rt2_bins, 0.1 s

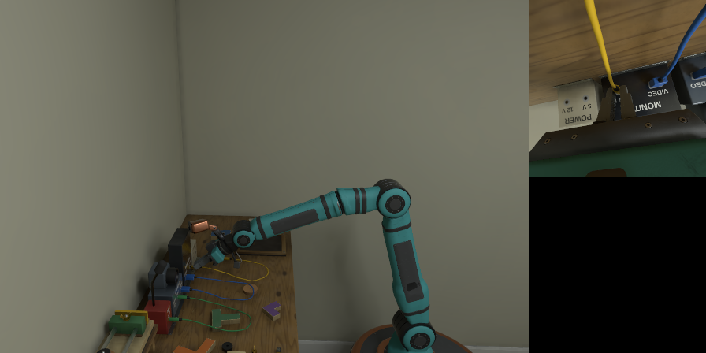R 931 -3 926, 79 -3 -61, 3 100 0, 10. Camera 694 1312 1731, -1 -95 -32, -100 1 2

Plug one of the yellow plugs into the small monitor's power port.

0 130 129 127 128 126 128 255
